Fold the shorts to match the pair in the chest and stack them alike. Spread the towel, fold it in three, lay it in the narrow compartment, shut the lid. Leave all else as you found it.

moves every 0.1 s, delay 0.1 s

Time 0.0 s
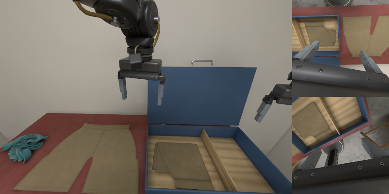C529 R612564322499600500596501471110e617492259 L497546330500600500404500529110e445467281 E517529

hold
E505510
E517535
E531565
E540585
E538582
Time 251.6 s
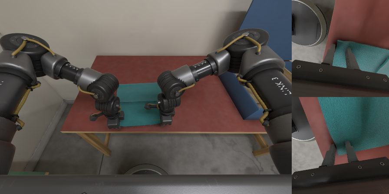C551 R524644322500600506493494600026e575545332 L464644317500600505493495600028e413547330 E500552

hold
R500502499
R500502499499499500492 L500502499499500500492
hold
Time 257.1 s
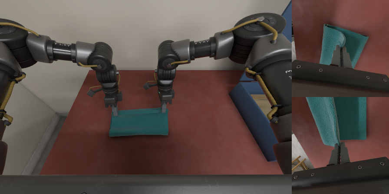C551 R524627327502594465493535594004e575536331 L463627323503594466493534594004e408537327 E500552

hold
hold
hold
hold
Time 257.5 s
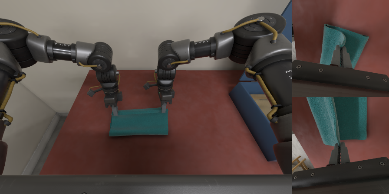C551 R524627327502594466493535594004e575536331 L463627323503594466493534594004e408537327 E500552

hold
hold
R498502501497500500500 L498502500497500500500
R496505502494500500500e487501501 L497505501493500499500e504500501
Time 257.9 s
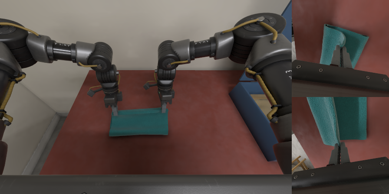C551 R524627327502594466493535594004e575536331 L463627324503594466493534594004e408537327 E500552

R494509504490500499500e477502502 L495509502490500499500e508500502
R492511505488500499500e469505502 L494511503488500499500e512503503
R493513506487500499500 L494513503487500499500
R494515505487500499500 L495514503487500499500
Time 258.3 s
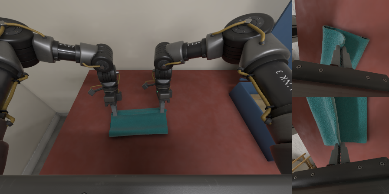C551 R521630329503589454494546588004e565538332 L461630324504589454493546588004e412539329 E500552

R496516505487500498500 L495516503487500499500
R496516506487500499500 L496516503488500500500
R496515505489500499500 L496515503489500500500
R497511504492500499500 L498511503492501500500
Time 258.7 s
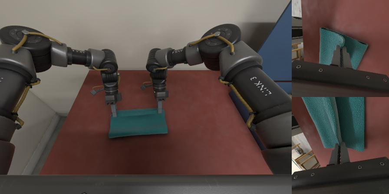C551 R520636331504580440494560579004e551546331 L459636325505580440494560580004e419545331 E500552

R499506502 L499506501
L500502500
hold
R500500499
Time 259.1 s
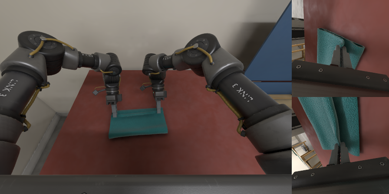C551 R519638332505577436495564577004e546548330 L459638326504577436495564577004e422547331 E500552

hold
R500501501 L500500502
R500501503500499501500 L499500506
R500500505 L499500510
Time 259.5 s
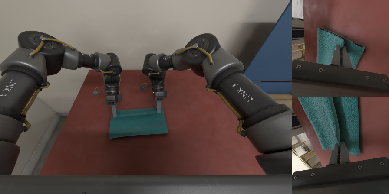C551 R519638332505577436495564577004e545548330 L459638327504577436494564577004e422547331 E500552

R499500506501500501500 L499500512500499500500
R499500505501500500500 L499501511
hold
hold
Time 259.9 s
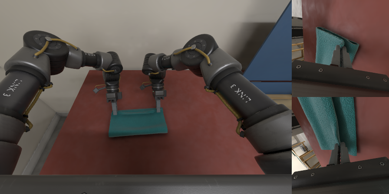C551 R519639334504578437494563577004e544548330 L459638331505577437494564577004e425547332 E500552

hold
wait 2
R501500500500500500522 L500499500500500500522
hold
hold
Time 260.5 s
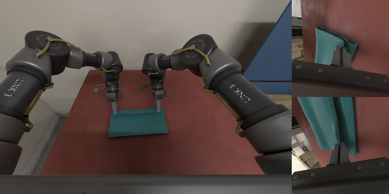C551 R519639335505578437494563578006e544548330 L459638331505577437494563577010e425547332 E500552

R500500499
hold
hold
hold
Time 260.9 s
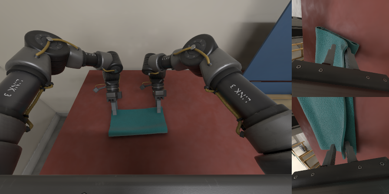C551 R519639334505578437494563578026e544548330 L459638331505577437494564577026e425547332 E500552

hold
R500497506503500500503 L500498505503501500503
R499494512506500500505 L500495511506501500505
R499488516510500501500 L499489516511500500500
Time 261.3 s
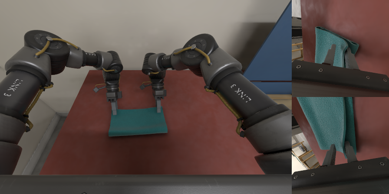C551 R519638336505580440494560579031e545547330 L459638332504579439494561579031e425546332 E500552

R499484516512500501500 L499485516513500501500
R500480514515501501500 L499481514516500501500
R499479511516501501504 L499479510516500502504
R500478507517500501500 L499477506517500501500
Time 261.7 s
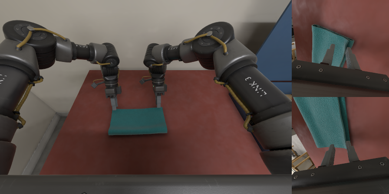C551 R519631342503589455494545589035e555539331 L458631338503589455494545589035e417538330 E500552

R499478503517500501500 L501478502516500501500
R499481499514500501500 L501481499514500501500
R499485498510500501500 L500486497511500501500
R500492499505500501500 L500492498506500500500
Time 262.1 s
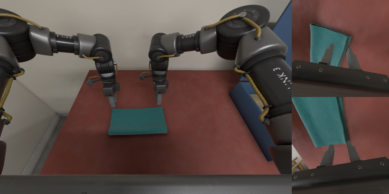C551 R518624342502596472493528596035e564531331 L458624338502596472493528596035e410531327 E500552

R501497500
hold
R500500500500500500500 L500500500
hold
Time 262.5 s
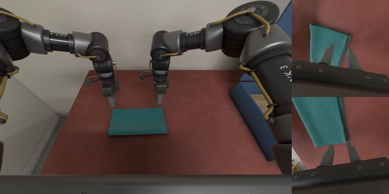C551 R518623342502596474493526596035e566530330 L458624338502597474493526596035e409530326 E500552

hold
hold
R501501498501496501500 L500501498501504500500e503496500
R501502497502491502503 L500502497502508499503
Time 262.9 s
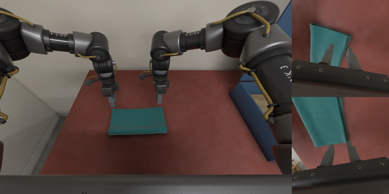C551 R518623342502597474492526596035e566530331 L458624338502597474494526596035e409530326 E500552

R502503494502486503500 L500503494503513498500
R502503493503484503504 L500503493503516497504
R502504493503482503500 L499504492503518497500
R501504493503482504500 L499504492504519497500
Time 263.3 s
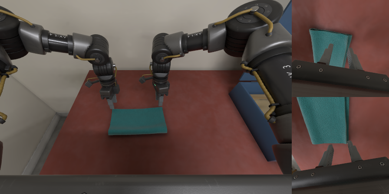C551 R519625340503598478472522594039e568529330 L458625335501598478514522597039e408529326 E500552

R501504493503482504500 L500504492504519496500
R502504492503482504500 L500504492504518496500
R502504492504482503500 L500504492503518497500
R502504492503482504503e505496499 L500504492504518497503
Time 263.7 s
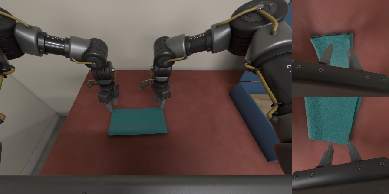C551 R520626337503599483450516585039e569529330 L458627333500599483537516592039e407529325 E500552

R501504493503482504500e504493498 L501504493504518497500
R502504493503482504500e504495499 L500504493504518497503e498497498
R501504493504481504500 L500504492503518497500e498498499
R501503492503482504500 L500503492503518497500e497498499
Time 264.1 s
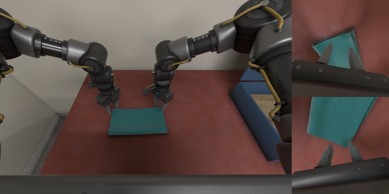C551 R520628334501599488431509572042e571527330 L458628330501599488558510581043e406528325 E500552

R502504492503482503500 L501504492504518496500e496499498
R501504493503482503503 L500504492504518497500e494499498
R501504493503482504500 L500504492504518497503
R501504492503482504504 L500504492504518497500
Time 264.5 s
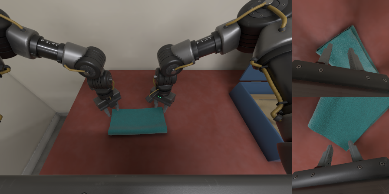C551 R521629331499600492416503554045e573526329 L458629327502600492576503565046e405528324 E500552

R501504492503482504500 L501504492504518497500
R501504492504482504500 L501504492503518497500
R501504492504482504500 L501503492503518497500
R501504492503482504500 L500504492503518496500
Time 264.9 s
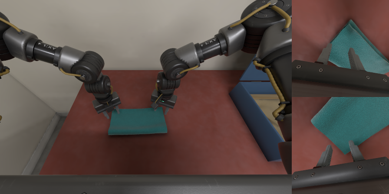C551 R521631328495600496406496533046e575527329 L458631324505600496589498546046e403529324 E500552

R501504492503481503503 L500504492504518496503
R501504493503482503500 L500504492504518497500
R501504492503482503500 L501503492504518497500
R501503493503483504500 L501503492504518497503e495502499
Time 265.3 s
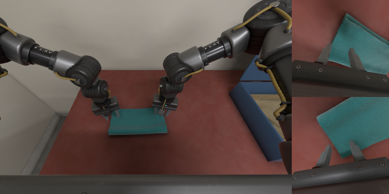C551 R521632326491600498401492509049e578528329 L459632321509600499597492523049e401531323 E500552

R501503493503485503500 L501503494503515497500
R500502495502489503500 L501503495502511498500
R500502497501494501500 L500502497501506499500
R500500499
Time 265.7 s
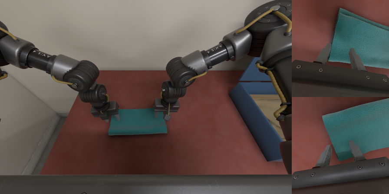C551 R522634324488599499401488493049e580529329 L459634319512599501599488507050e399533323 E500552

R500500500500499500500
hold
hold
hold
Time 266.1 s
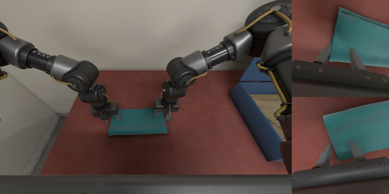C551 R521634324488599499401488492049e580529329 L459634319512599501599488507050e399532323 E500552

R501507500 L500507501
R502515500e499510502 L499515501
R503521500500501500500e499515503 L498521501500500499500
R502520501e500515503 L497521501
R501513500e500511502 L498514500
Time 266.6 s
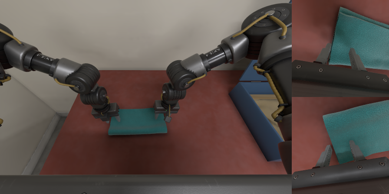C551 R522639324488599499401488493049e579534330 L458639319512599501599488507050e398538324 E500552

R501506500e501505501
hold
hold
hold
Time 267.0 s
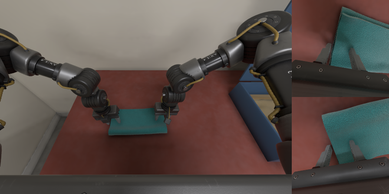C551 R522642324488599499401488493049e579535331 L458642319513599501599487507050e398540324 E500552

hold
hold
R500501500 L500501500
R500503500 L500502500
R499504500 L500503500
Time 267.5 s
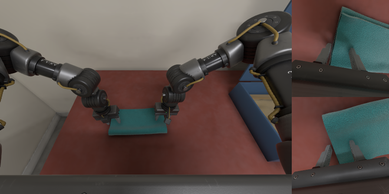C551 R522642324488599499401488493049e579536331 L458642319513599501599487507050e398540324 E500552

R499504500 L500503500
R499503500 L501503500
R500503499 L501503500
R500503499 L501503500
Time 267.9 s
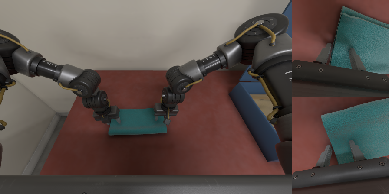C551 R522643324488599499401488493049e579537331 L458643319513599501599487507050e398541324 E500552

R500503500 L500504500
hold
hold
hold
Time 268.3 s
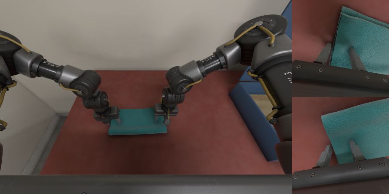C551 R522644324488599499401488493049e579537331 L458644320513599501599487507050e398541324 E500552

R499502500500500500497 L501502500500499500496
R498503500500500501500 L502503500
R496503500500500502492 L504503500500499499492
R496503500499499503500 L504503500500500498492
R496502500499499504492 L505502500500500497492
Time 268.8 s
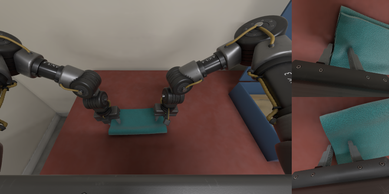C551 R521644324486599499401486493041e580538331 L459644320514599502599486508038e398542324 E500552

R494502499499500504500 L505502500500500496492
R495502499500500504492 L505502500500500496492
R494502499500500504500 L505502500500500496492
R495502500500500504492 L504502501500500496492
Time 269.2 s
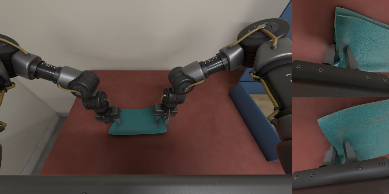C551 R519644324480598499402480493025e583540331 L461644320520598502598480508023e395544323 E500552

R495502500499500504500 L504502501500500496492
R497502500499500503492 L503502500500500496492
R497502500500500503500 L502503500
R498503500500500501494 L501503500500500499494
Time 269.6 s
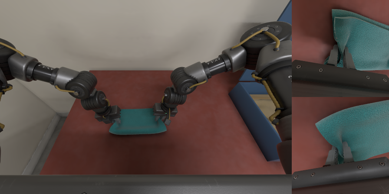C551 R518643324475597498403475493015e586541330 L463643320525597502597475508014e392545322 E500552

R499503500
hold
hold
R500504500500500500494 L500504500499500500496
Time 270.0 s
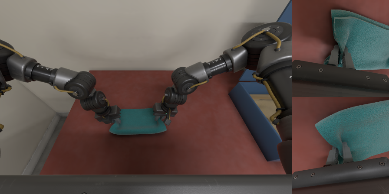C551 R518643324474597498404474493014e586541330 L463643320525597503596475508012e392545322 E500552

R500500500 L501500500
R500494500 L501493500
R499486501 L502484500499501500500
R499477501499499500496 L502476500499501500492
